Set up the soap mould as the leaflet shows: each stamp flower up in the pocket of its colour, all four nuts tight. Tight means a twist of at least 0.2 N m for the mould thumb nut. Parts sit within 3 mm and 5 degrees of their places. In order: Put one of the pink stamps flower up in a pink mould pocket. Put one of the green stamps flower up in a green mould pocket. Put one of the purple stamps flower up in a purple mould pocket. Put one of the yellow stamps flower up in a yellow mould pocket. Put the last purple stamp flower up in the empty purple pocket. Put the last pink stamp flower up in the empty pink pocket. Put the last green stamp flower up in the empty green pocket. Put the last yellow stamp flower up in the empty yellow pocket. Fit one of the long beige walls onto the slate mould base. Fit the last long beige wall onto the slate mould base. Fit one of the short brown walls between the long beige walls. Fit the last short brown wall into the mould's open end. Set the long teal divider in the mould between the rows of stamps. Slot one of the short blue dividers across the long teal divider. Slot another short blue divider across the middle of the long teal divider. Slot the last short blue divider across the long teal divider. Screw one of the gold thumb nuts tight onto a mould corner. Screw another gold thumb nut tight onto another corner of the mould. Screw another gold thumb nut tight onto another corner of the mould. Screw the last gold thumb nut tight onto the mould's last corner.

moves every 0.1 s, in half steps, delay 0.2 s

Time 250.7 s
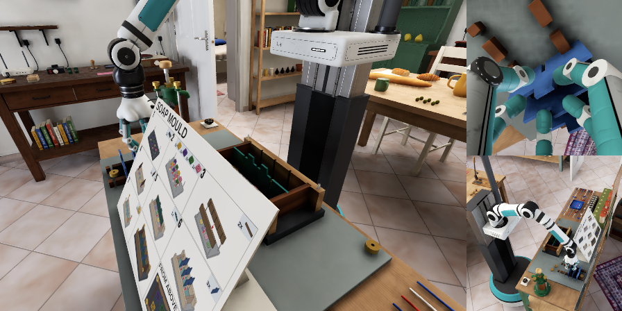C531 R433589408500600500413500451037t500473647i525492647m516521647r484521647l476492647e500459446

Rt500506500i495502500m497496500r503496500l506502500
Rt500506500i495502500m497496500r503496500l506502500
R501498502t500505500i495502500m497496500r504495500l506502500
Rt500506500i495502500m497496500r504495500l506502500
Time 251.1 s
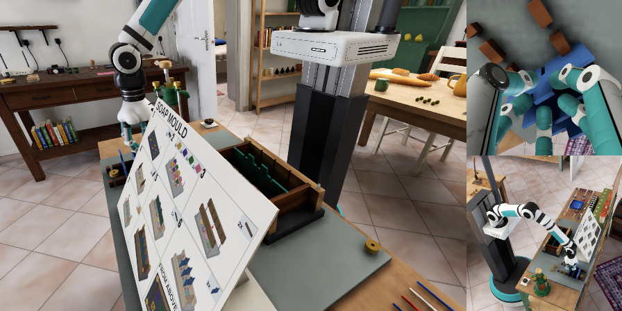C531 R433590409500600500413500451027t500479647i520493647m513517647r487517647l482494647e500459446

Rt500506500i495502500m496496500r504495500l506502500
Rt500506499i494502499m496496499r504495499l507502499
Rt500506499i499500499m496495499r500499499l501501498
Rt500506500m500499499l500501498
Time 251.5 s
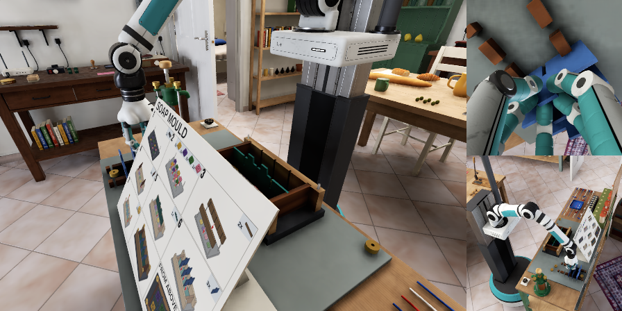C531 R433590409500600500413500451016t500486647i516495647m510514647r491513648l487495648e500459446

Rr499500499
Rt500505500
Rt500506500
Rt500508495i490504495m493490494r507490494l511504494
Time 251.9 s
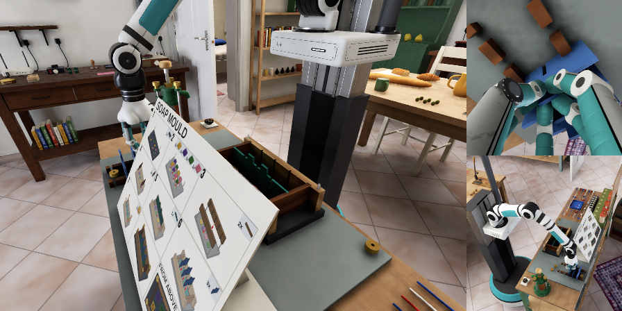C531 R433590409500600500413500451012t500491647i515494646m509514647r491514647l486495647e500459446

Rt500517487i476509484m484478483r515478483l526508482
Rt500519484i472510479m482474478r518474478l530510477
Rt500526477i465513467m478468466r521468466l537513464
Rt500526477i465513466m478468465r521468465l537514463
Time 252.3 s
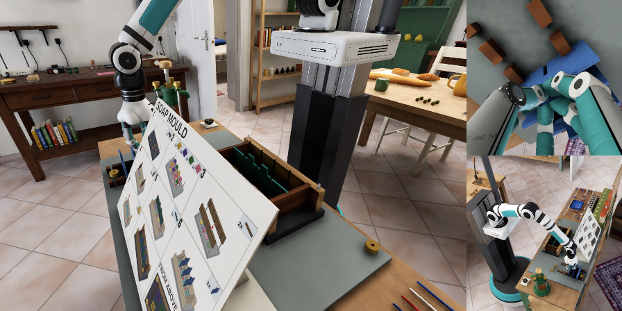C531 R433590409500600500413500451003t500496644i510495644m507510645r494511645l490496645e500459446

Ri466513467
Rr520469466
Rl536513464
R501494502
R501480502
R501460502
R504436500500498500500r519468467
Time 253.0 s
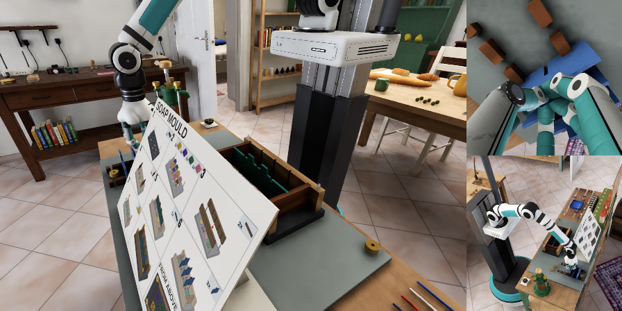C531 R433588409500600500413500451003t500496644i510495644m506510645r495511645l490496645e500458446

R511418500500494500500
R528414498500484500500
R543418494500472500500
R559434491499462498500
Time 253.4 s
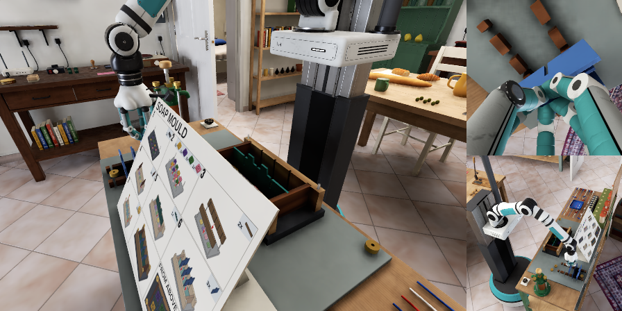C531 R436573408500600500416500446003t500496644i510495644m507510645r495511645l490496645e505446448

R569450489499456498500
R576466488499456498500
R578478487499456498500
R580488488499454498500
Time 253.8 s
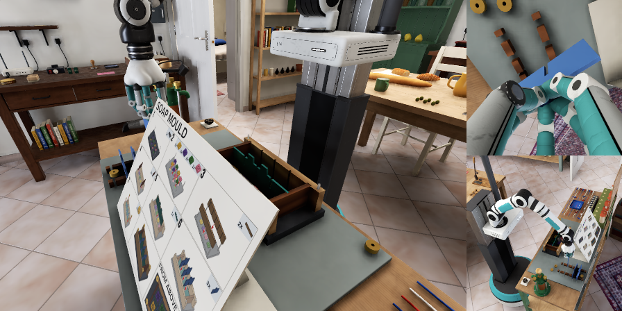C531 R448562405500600499434499425003t500496644i510495644m507510645r495511645l490496645e516433449

R580492488498454501500
R580496488498454501500m479468465r518468467
R580498488499454498500
R579502486499454498500
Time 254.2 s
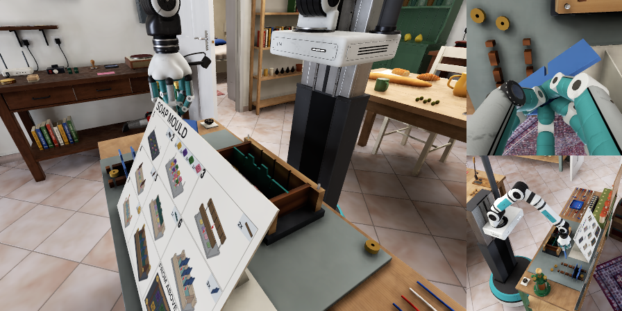C531 R465560402500600498463498407003t500496644i510495644m507510645r495511645l490496645e525426449

R579504486497454499500
R580506488497456499500
R580506488498456501500
R580510488498454501500
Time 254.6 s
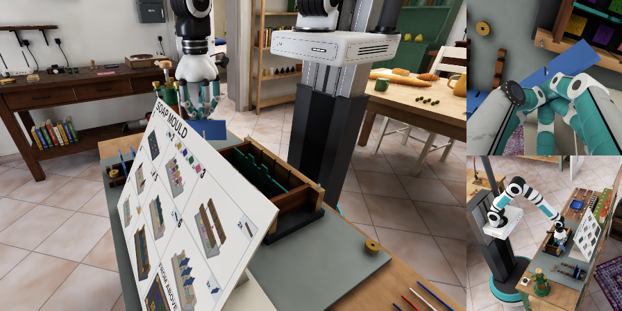C531 R485561398501600498502497400003t500496644i510495644m507510645r495510644l490496645e532422448

R578514487497454499500t501526477r517467467
R569516489497456499500
R559518491498460501500
R544520496498472501500
